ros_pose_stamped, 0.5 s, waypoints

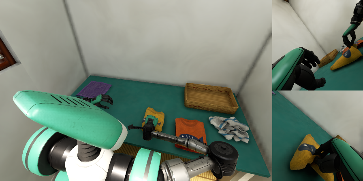R 461 -128 887, 33 2 -94, 94 6 33, 0, tips 16 53 119, 23 63 127, 3 57 126, -12 51 122, -28 53 109. L 523 197 927, 28 -74 -61, -22 58 -79, 40, tips 14 -19 125, 21 -75 125, 4 -74 125, -13 -75 122, -28 -77 109. Base. Camera -109 -244 1651, 74 26 -62, 30 -95 -4
right_pose: {position: {x: 0.4612, y: -0.1279, z: 0.8867}, orientation: {x: 0.673, y: 0.720, z: 0.120, w: 0.116}}
right_gripper: {position: 0.0000}
right_thumb: {thumb_x: 0.0165, thumb_y: 0.0526, thumb_z: 0.1190}
right_index: {index_x: 0.0228, index_y: 0.0627, index_z: 0.1268}
right_middle: {middle_x: 0.0031, middle_y: 0.0569, middle_z: 0.1257}
right_ring: {ring_x: -0.0124, ring_y: 0.0507, ring_z: 0.1215}
right_little: {little_x: -0.0280, little_y: 0.0531, little_z: 0.1094}
left_pose: {position: {x: 0.5229, y: 0.1966, z: 0.9271}, orientation: {x: -0.161, y: 0.884, z: -0.431, w: 0.080}}
left_gripper: {position: 0.0404}
left_thumb: {thumb_x: 0.0144, thumb_y: -0.0191, thumb_z: 0.1247}
left_index: {index_x: 0.0206, index_y: -0.0747, index_z: 0.1253}
left_middle: {middle_x: 0.0039, middle_y: -0.0743, middle_z: 0.1255}
left_ring: {ring_x: -0.0127, ring_y: -0.0750, ring_z: 0.1216}
left_little: {little_x: -0.0279, little_y: -0.0770, little_z: 0.1093}
base: {forward: 0.0000, left: 0.0000, turn_left: 0.000}

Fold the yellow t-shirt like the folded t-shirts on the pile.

right_pose: {position: {x: 0.4579, y: -0.1282, z: 0.8807}, orientation: {x: 0.675, y: 0.721, z: 0.115, w: 0.109}}
right_thumb: {thumb_x: 0.0211, thumb_y: 0.0765, thumb_z: 0.1028}
right_index: {index_x: 0.0196, index_y: 0.0344, index_z: 0.1143}
right_middle: {middle_x: 0.0043, middle_y: 0.0445, middle_z: 0.1198}
right_ring: {ring_x: -0.0123, ring_y: 0.0513, ring_z: 0.1214}
left_gripper: {position: 0.0406}
left_thumb: {thumb_x: 0.0145, thumb_y: -0.0188, thumb_z: 0.1247}
left_index: {index_x: 0.0206, index_y: -0.0747, index_z: 0.1252}
left_middle: {middle_x: 0.0039, middle_y: -0.0744, middle_z: 0.1255}
left_little: {little_x: -0.0279, little_y: -0.0772, little_z: 0.1093}
base: {forward: -0.0001, left: -0.0001, turn_left: 0.000}
